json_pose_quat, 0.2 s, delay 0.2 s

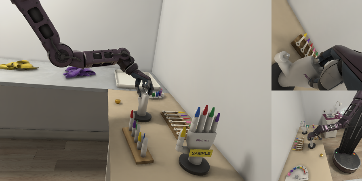R 262 -640 116, -34 -19 -92, 21 -97 12, 22, tips 9 22 104, 20 56 105, 6 57 105, -9 36 47, -18 35 43. Base. Camera -592 -642 424, 94 5 -33, 9 -99 12
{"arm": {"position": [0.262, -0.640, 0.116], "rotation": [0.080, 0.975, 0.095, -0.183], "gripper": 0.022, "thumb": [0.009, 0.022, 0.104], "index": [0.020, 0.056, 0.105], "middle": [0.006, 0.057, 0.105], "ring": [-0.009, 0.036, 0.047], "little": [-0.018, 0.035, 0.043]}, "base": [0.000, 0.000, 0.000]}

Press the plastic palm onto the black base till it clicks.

{"arm": {"position": [0.262, -0.640, 0.119], "rotation": [0.081, 0.975, 0.095, -0.182], "gripper": 0.008, "thumb": [0.011, 0.031, 0.102], "index": [0.019, 0.051, 0.104], "middle": [0.005, 0.051, 0.104], "little": [-0.019, 0.035, 0.043]}}
